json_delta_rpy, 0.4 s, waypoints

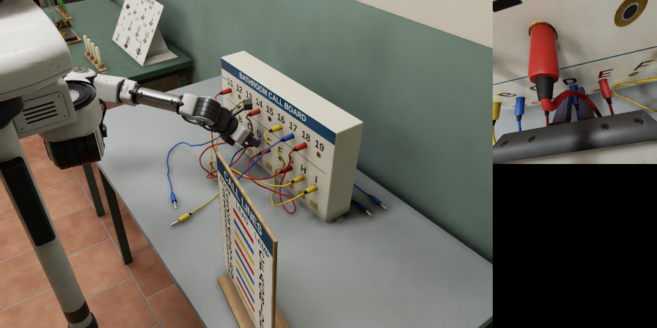R 761 92 103, 69 -1 -73, -2 -100 0, 14. Base. Camera 104 -848 885, 44 66 -60, 82 -57 -2

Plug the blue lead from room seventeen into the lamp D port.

{"arm": {"position": {"x": -0.1, "y": 0.1, "z": 0.3}, "rotation": {"roll": 0.0, "pitch": 0.5, "yaw": 0.0}, "grip": 0.29}, "base": {"forward": 0.2, "left": 0.0, "turn_left": 0.0}}
